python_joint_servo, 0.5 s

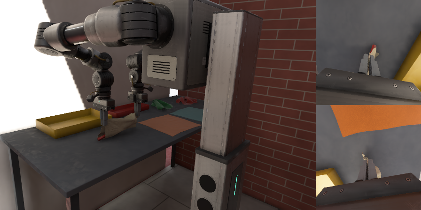R joints 86 14 -113 107 -68 -11 92, 434 -112 94, 0 -1 -100, -100 0 0, 4. L joints 84 15 -111 107 -70 -12 91, 434 112 95, 0 0 -100, 100 0 0, 6. Torso joints 805. Base. Camera -392 718 448, 62 -75 -25, -76 -64 4
right.servo_j([1.493, 0.247, -1.977, 1.869, -1.188, -0.193, 1.603])
right.gripper.move(0.004)
left.servo_j([1.467, 0.261, -1.933, 1.871, -1.225, -0.209, 1.588])
left.gripper.move(0.006)
torso.move(0.805)
base.move(0.000, 0.000, 0.000)

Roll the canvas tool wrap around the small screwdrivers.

right.servo_j([1.485, 0.245, -2.001, 1.872, -1.156, -0.211, 1.603])
right.gripper.move(0.002)
left.servo_j([1.448, 0.259, -1.942, 1.872, -1.218, -0.231, 1.592])
left.gripper.move(0.005)
